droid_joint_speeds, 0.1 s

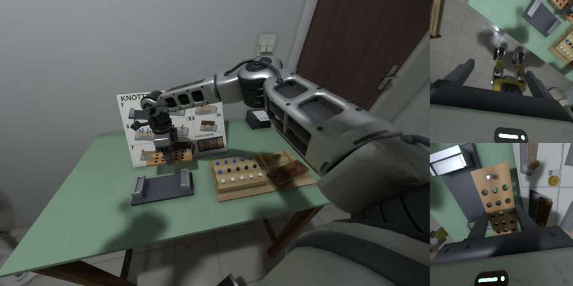R joints 99 17 -114 69 -74 73 -22, 538 -99 90, 0 0 -100, 94 -34 0, 58. L joints 153 40 -110 107 -39 100 -117, 304 157 407, 0 0 -100, 0 -100 0, 110. Torso joints 387. Base. Head -31 39. Camera 114 -44 471, 67 -40 -63, -52 -86 0

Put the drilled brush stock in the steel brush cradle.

[0.00, -0.03, 0.01, -0.01, 0.00, 0.00, 0.02, 0.57, 0.00, 0.00, 0.00, 0.00, 0.00, 0.00, 0.00, 0.00, 0.000, 0.000, 0.000, 0.00, 0.00, 0.00]
